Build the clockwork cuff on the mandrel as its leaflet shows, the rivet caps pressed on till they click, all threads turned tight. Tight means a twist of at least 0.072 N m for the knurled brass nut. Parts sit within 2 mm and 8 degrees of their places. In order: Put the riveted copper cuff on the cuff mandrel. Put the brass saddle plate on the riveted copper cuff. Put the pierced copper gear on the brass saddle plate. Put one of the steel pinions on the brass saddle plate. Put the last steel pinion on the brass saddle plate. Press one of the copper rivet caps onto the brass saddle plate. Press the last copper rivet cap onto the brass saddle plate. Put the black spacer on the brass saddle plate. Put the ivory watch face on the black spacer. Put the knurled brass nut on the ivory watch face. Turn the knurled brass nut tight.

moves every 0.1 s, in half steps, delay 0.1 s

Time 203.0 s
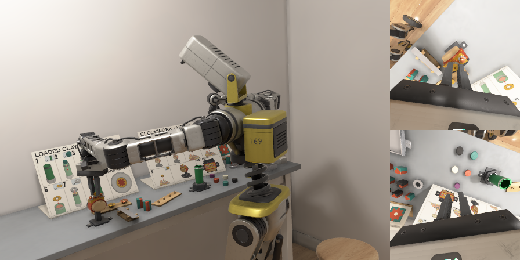C511 R513617728500600499458499409019e584570736 L386633618500600500406500535013e426579558

L498500501498604501500
L500500500501606502500e499494498
L500500500501606502500
L500500500500604500500
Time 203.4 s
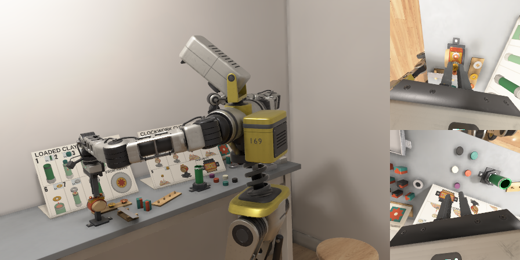C511 R513617728500600499458499409019e584570736 L386633618500600500451500587013e426578558

L498500501500604500500
L498500501500606500500e501494497
L498500501501606502500
L500500500501596502500
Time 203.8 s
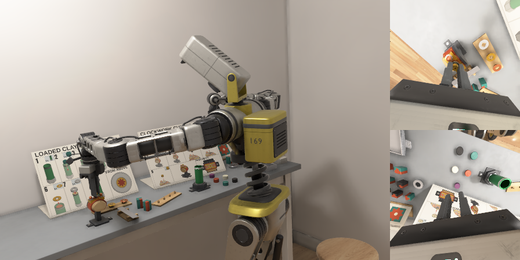C511 R513617728500600499458499409019e584570736 L386633618500600500528500596013e426578558

L500500500500560500500
L498500501500522500500
hold
hold
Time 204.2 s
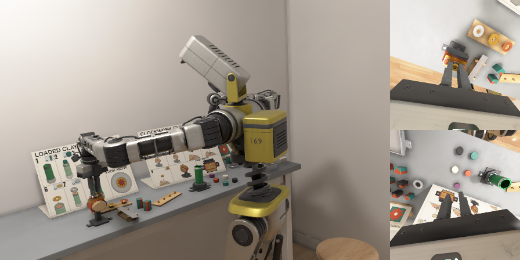C511 R513617728500600499458499409019e584570736 L386633618500600500568500573013e426578558

L500500500500500500510
L500500500500500500509
hold
hold
L500500500500492500500
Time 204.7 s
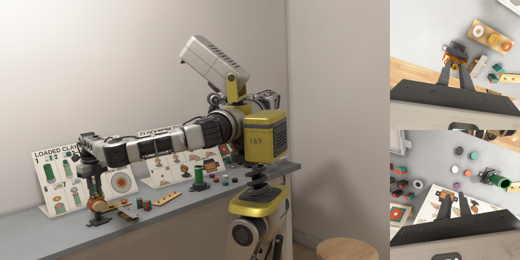C511 R513617728500600499458499409019e584570736 L386633618500600500568500573022e426578558

L500500500500456500500
L500500500500416500500e501500497
L500500500500398500500
L500500500500396500500
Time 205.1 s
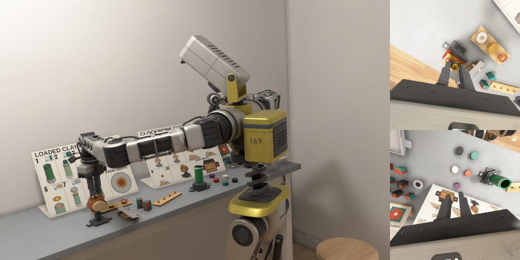C511 R513617728500600499458499409019e584570736 L386633618500600500541500591022e426578558

L500502500500396500500e500500500
L500500500500396500500
L500498500500394500500
L500500500500394500500
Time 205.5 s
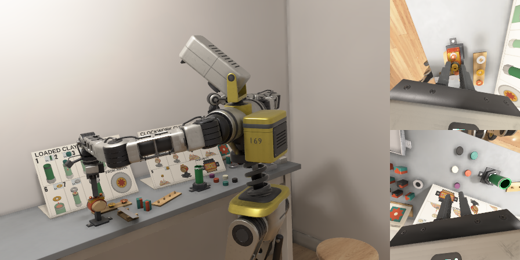C511 R513617728500600499458499409019e584570736 L386633618500600500464500593022e426578558

L500500500500396500500e500502500
L500500500500396500500
L500500500500396500500
L500502500500396500500e500498500
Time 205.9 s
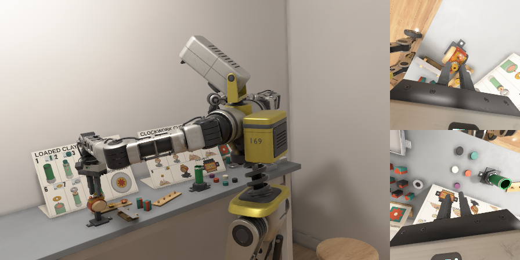C511 R513617728500600499458499409019e584571736 L386633618500600500408499539022e426579558

L500500500500394500500
L500498500500394500500
L500500500500396500500
L500500500502396499500
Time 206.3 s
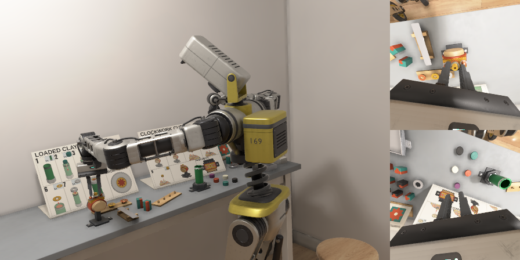C511 R513617728500600499458499409019e584570736 L386633618500600500408499462022e426579558

L500500500502396499500e500502500
L500500500500396500500
L500500500500396500500
L500502500500394500500e500500500
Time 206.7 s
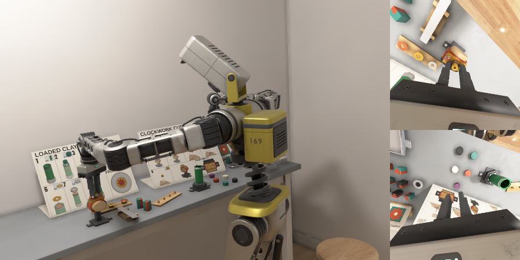C511 R513617728500600499458499409019e584570736 L386633618500600500462500407022e426580558

L500500500500394500500
L500498500500396500500
L502500499502396499500
L500500500502396499500
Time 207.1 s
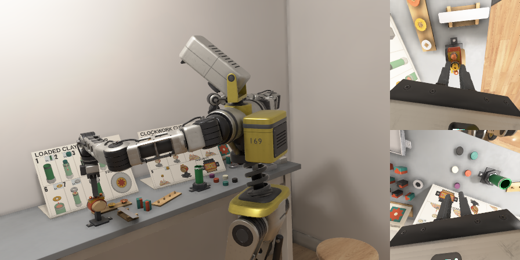C511 R513617728500600499458499409019e584570736 L386633618500600500540500408022e426581558

L500500500500396500500e500500500
L501500502500396500500
L500500500500394500500
L500500500500402500500
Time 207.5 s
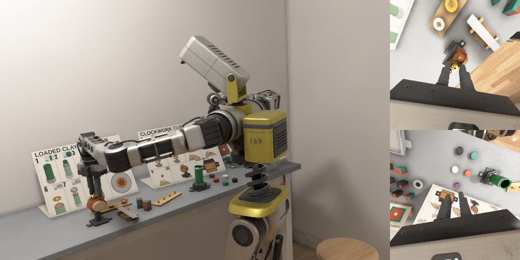C511 R513617728500600499458499409019e584571736 L386633618500600500593500464022e426582558

L500500500500440500500
L500500500500478500500
hold
hold
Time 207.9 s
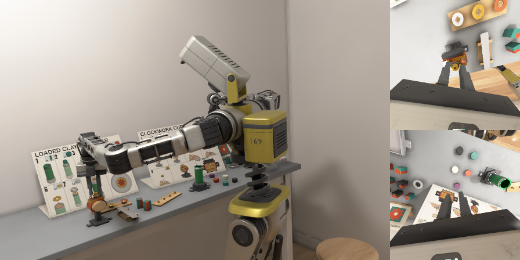C511 R513617728500600499458499409019e584571736 L386633618500600500599500510022e426583558

L500500500500502500478
hold
hold
hold
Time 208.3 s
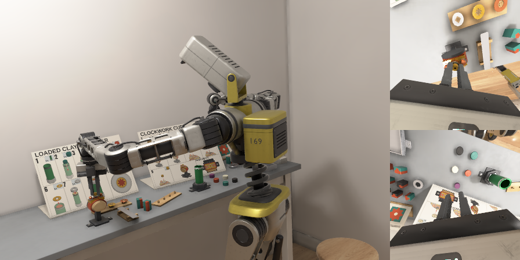C511 R513617728500600499458499409019e584571736 L386633618500600500599500510013e426583558

L500500500500508500500
L500500500500544500500
L500500500500582500500e499492498
L500500500500600500500
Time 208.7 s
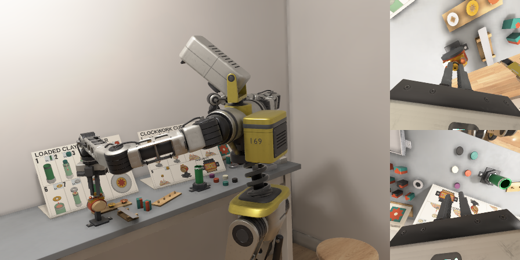C511 R513617728500600499458499409019e584571736 L386633618500600500599500487013e426583558

L500500500500604500500
L500500500500606500500
L500500500500606500500e498492501
L500500500500604500500
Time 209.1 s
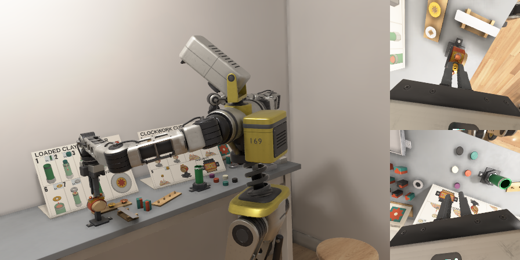C511 R513617728500600499458499409019e584570736 L386633618500600500560500420013e426582558

L500500500500604500500
L500500500498604501500
L500500500498604501500
L500500500500606500500e498492501
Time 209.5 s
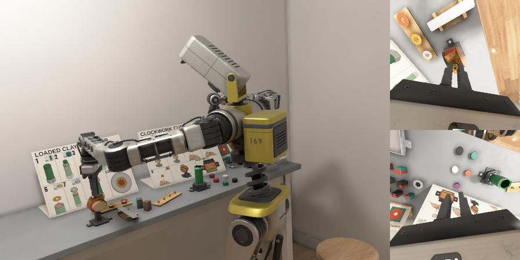C511 R513617728500600499458499409019e584570736 L386633618500600500486500401013e426581558

L500500500500606500500
L500500500500604500500
L500500500500604500500
L500500500500604500500
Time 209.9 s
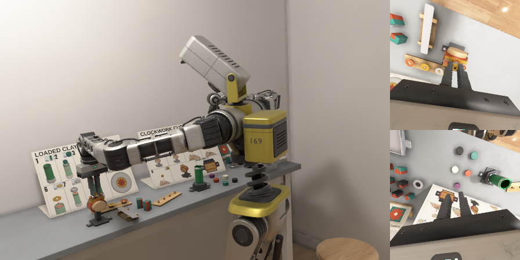C511 R513617728500600499458499409019e584570736 L386633618500600500420500441013e426580558

L500500500500604500500e498490501
L500500500501606502500
L500500500501606502500
L500500500498604501500
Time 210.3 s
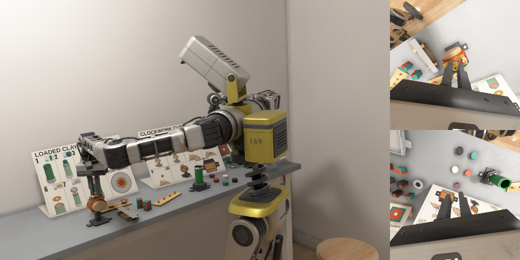C511 R513617728500600499458499409019e584571736 L386633618500600501400500506013e426579558

L498500501498604501500
L498500501500604500500
L500500500500604500500e499490498
L500500500501606502500
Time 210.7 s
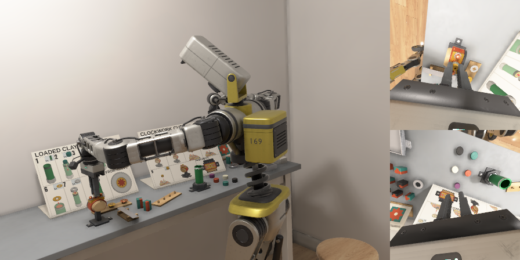C511 R513617728500600499458499409019e584571736 L386633618501600500442500581013e426579558

L500500500501606502500
L498500501500604500500
L498500501500604500500
L498500501500604500500
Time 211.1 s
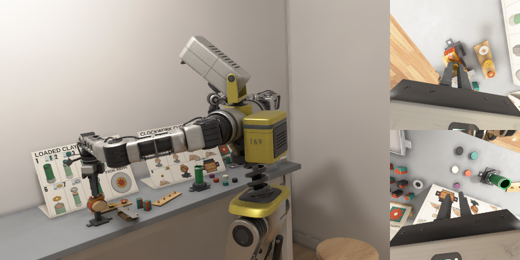C511 R513617728500600499458499409019e584571736 L386633618500600500508500600013e426578558

L500500500501598502500e499494498
L500500500501562502500
hold
hold
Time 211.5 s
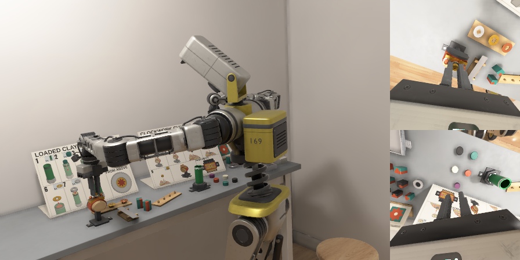C511 R513617728500600499458499409019e584570736 L386633618500600500567500574013e426577558

L498500501500500500500
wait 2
L500500500500500500510
hold
L500500500500492500500
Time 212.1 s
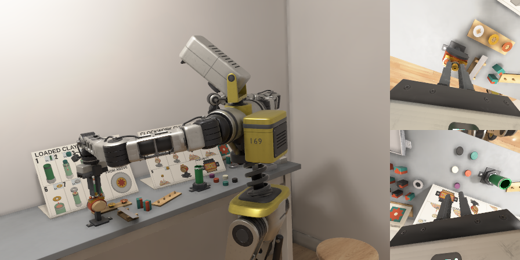C511 R513617728500600499458499409019e584570736 L386633618500600500568500573018e426577558

L500500500500456500500
L500500500500416500500
L500500500500398500500
L500500500500396500500e501498497
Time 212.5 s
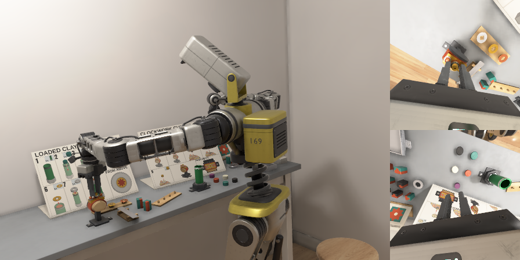C511 R513617728500600499458499409019e584570736 L386633618500600500541500591023e426578558

L500500500500396500500
L500500500500396500500
L500500500500396500500
L500500500500394500500
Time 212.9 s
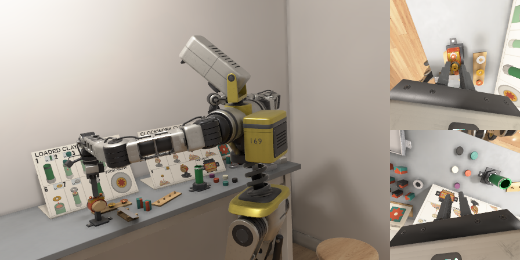C511 R513617728500600499458499409019e584570736 L386633618500600500464500593023e426578558

L500500500500394500500e500500500
L500500500500396500500
L500500500500396500500
L502502499500396500500
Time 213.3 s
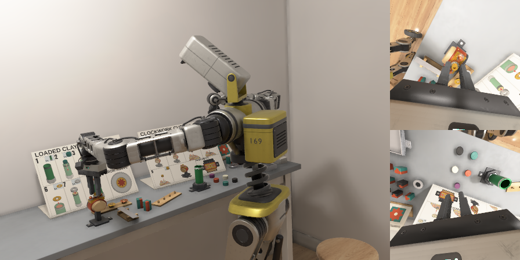C511 R513617728500600499458499409019e584570736 L386633618500600500408500539023e426579558

L500500500500396500500e500498500
L500498500500396500500
L498500501500394500500
L500502500502394499500
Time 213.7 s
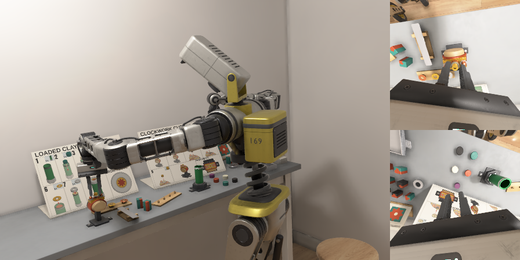C511 R513617728500600499458499409019e584570736 L386633618500600500407499462023e426579558

L500500500502396499500
L500500500500396500500e500498500
L500500500500396500500
L500500500500396500500
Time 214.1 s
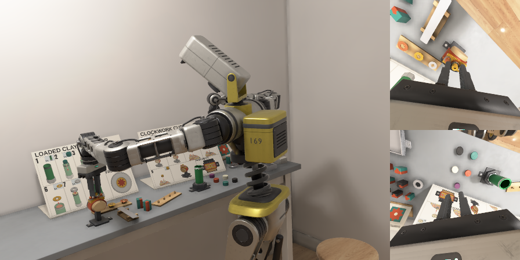C511 R513617728500600499458499409019e584570736 L386633618500600500453500412023e426580558

L500500500500394500500
L500500500500394500500
L500500500500396500500e500500500
L500500500500396500500
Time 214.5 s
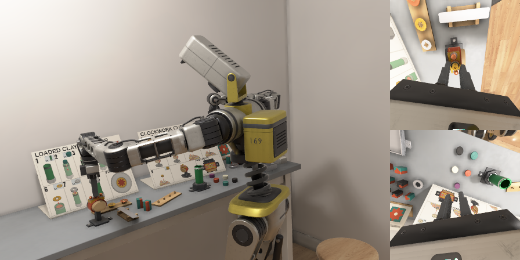C511 R513617728500600499458499409019e584570736 L386633618500600500540500408023e426581558

L500498500502396499500
L500500500502396499500
L500502500500394500500e500500500
L500500500500402500500
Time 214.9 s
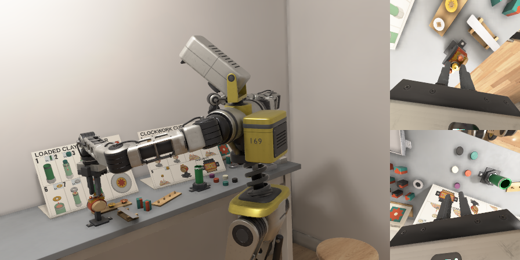C511 R513617728500600499458499409019e584570736 L386633618500600500589500455023e426582558

L500498500500440500500
L500500500500480500500
hold
L500500500500500500500
